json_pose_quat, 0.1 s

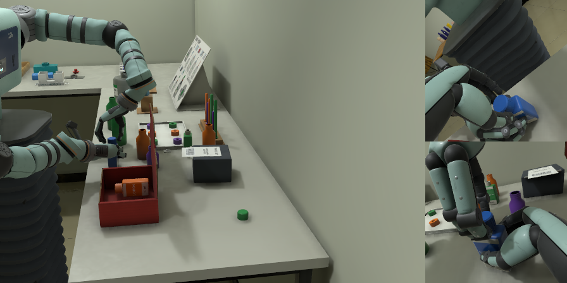R 380 15 823, 1 87 -50, 100 -1 0, 23, tips 12 22 104, 18 56 105, 3 57 105. L 379 14 872, -1 4 -100, 97 26 0, 33, tips 13 -17 104, 17 -62 106, 3 -62 105. Base. Camera 690 -1424 1383, 0 94 -34, 100 0 0
{"right": {"position": [0.380, 0.015, 0.823], "rotation": [0.353, -0.617, -0.607, -0.356], "gripper": 0.023, "thumb": [0.012, 0.022, 0.104], "index": [0.018, 0.056, 0.105], "middle": [0.003, 0.057, 0.105]}, "left": {"position": [0.379, 0.014, 0.872], "rotation": [0.018, -0.609, -0.793, -0.013], "gripper": 0.033, "thumb": [0.013, -0.017, 0.104], "index": [0.017, -0.062, 0.106], "middle": [0.003, -0.062, 0.105]}, "base": [0.000, 0.000, 0.000]}

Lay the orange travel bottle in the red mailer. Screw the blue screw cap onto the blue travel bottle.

{"right": {"position": [0.380, 0.016, 0.823], "rotation": [0.353, -0.616, -0.607, -0.357], "gripper": 0.008, "thumb": [0.012, 0.042, 0.098], "index": [0.017, 0.042, 0.101], "middle": [0.004, 0.051, 0.103]}, "left": {"position": [0.379, 0.015, 0.872], "rotation": [0.015, -0.427, -0.904, -0.007], "thumb": [0.013, -0.017, 0.105], "middle": [0.003, -0.061, 0.105]}}
